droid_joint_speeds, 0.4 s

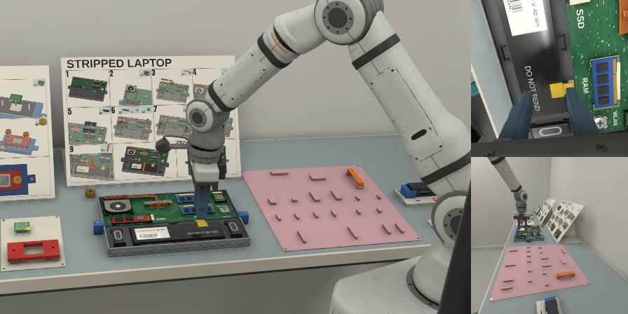R joints -30 38 103 0 39 -41, 527 270 64, 0 0 -100, 94 -34 0, 36. Torso joints 493. Base. Camera -715 975 923, 75 -47 -46, -49 -87 8

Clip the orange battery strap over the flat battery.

[0.41, -0.16, 0.23, 0.01, -0.08, 0.28, 0.80, 0.000, 0.000, 0.000, 0.000]
